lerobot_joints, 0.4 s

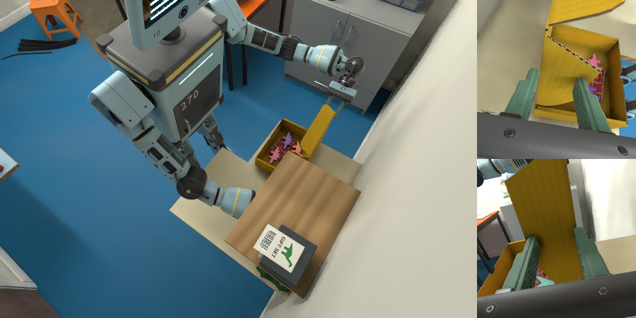R joints 53 6 -44 41 -50 71 -104, 521 40 943, -6 100 2, 100 6 -1, 40. L joints 48 42 -19 66 -80 95 -81, 508 331 991, 5 -82 -57, -100 -7 1, 40. Torso joints 515. Base. Camera 639 -453 1936, -30 35 -89, 80 59 -3
{"right_j1.pos": 52.8, "right_j2.pos": 6.1, "right_j3.pos": -44.1, "right_j4.pos": 41.2, "right_j5.pos": -50.3, "right_j6.pos": 71.1, "right_j7.pos": -104.1, "right_grip.pos": 37, "left_j1.pos": 48.0, "left_j2.pos": 41.7, "left_j3.pos": -19.3, "left_j4.pos": 65.7, "left_j5.pos": -79.7, "left_j6.pos": 94.8, "left_j7.pos": -81.3, "left_grip.pos": 37, "t1.pos": 515.1, "forward.pos": 0.0, "left.pos": 0.0, "turn_left.pos": 0.0}

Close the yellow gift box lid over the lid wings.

{"right_j1.pos": 52.9, "right_j2.pos": 3.5, "right_j3.pos": -44.6, "right_j4.pos": 40.5, "right_j5.pos": -51.1, "right_j6.pos": 69.5, "right_j7.pos": -106.2, "right_grip.pos": 37, "left_j1.pos": 43.9, "left_j2.pos": 41.7, "left_j3.pos": -18.4, "left_j4.pos": 73.5, "left_j5.pos": -79.8, "left_j6.pos": 90.4, "left_j7.pos": -79.5, "left_grip.pos": 37, "t1.pos": 514.9, "forward.pos": 0.0, "left.pos": -0.2, "turn_left.pos": 0.0}
